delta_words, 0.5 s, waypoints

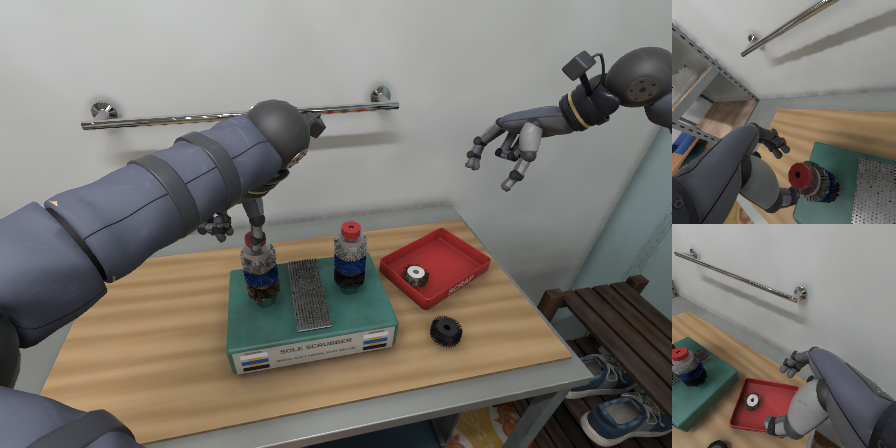R 266 294 545, -40 90 -17, -40 0 92, 65, tips 15 7 124, 24 86 125, 7 86 125, -10 40 66, -21 39 59. L -148 348 431, 0 100 0, 87 1 -50, 47, tips 13 -15 124, 24 -77 125, 6 -77 125, -10 -41 66, -21 -39 59. Base. Camera 576, 0 60 80, 100 0 0

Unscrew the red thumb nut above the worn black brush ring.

R down 1 away 1 tipaway 0 open 1t500499500i500500500m500500500r500501499l500501500 L right 23 down 2 away 3 tipaway 0 close 1t502498500i500501500m500500500r500500500l500500500 B500500500
